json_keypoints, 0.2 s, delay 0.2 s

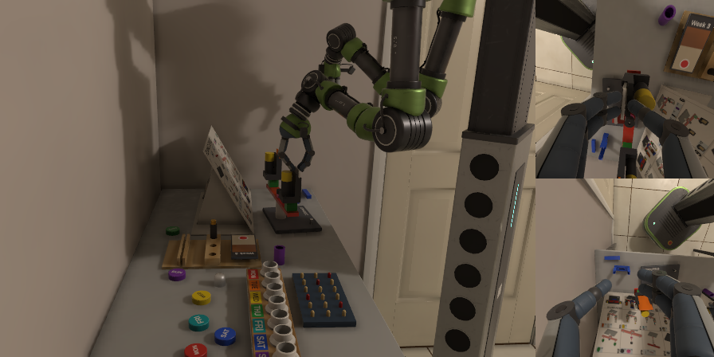R 483 -222 367, 0 0 -100, -77 64 0, 35, tips 0 -27 145, 12 25 146, -12 26 147. L 387 132 223, -5 -6 -100, 69 72 -8, 8, tips 0 13 145, 12 -13 146, -12 -13 146. Base. Camera -334 1276 578, 56 -78 -28, -81 -59 2
{"right": {"points": [483.0, -222.1, 486.6, 503.9, -239.9, 366.6, 461.4, -204.5, 366.7], "thumb": [0.0, -26.7, 145.3], "index": [11.5, 25.5, 146.4], "middle": [-11.5, 26.0, 146.9]}, "left": {"points": [392.7, 138.4, 343.0, 396.3, 141.9, 222.3, 376.8, 121.5, 224.5], "thumb": [0.0, 12.7, 145.5], "index": [11.5, -12.9, 146.3], "middle": [-11.5, -12.5, 146.3]}, "base": [0.0, 0.0, 0.000]}

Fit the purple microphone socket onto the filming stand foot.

{"right": {"points": [482.9, -222.0, 486.7, 503.8, -239.8, 366.6, 461.5, -204.5, 366.7], "thumb": [0.0, -26.6, 145.1], "index": [11.5, 24.9, 146.3], "middle": [-11.5, 25.7, 146.5]}, "left": {"points": [390.2, 144.8, 361.7, 394.0, 148.6, 241.0, 373.9, 127.7, 243.2], "thumb": [0.0, 13.1, 145.6], "index": [11.5, -12.3, 146.4], "middle": [-11.5, -11.8, 146.9]}}
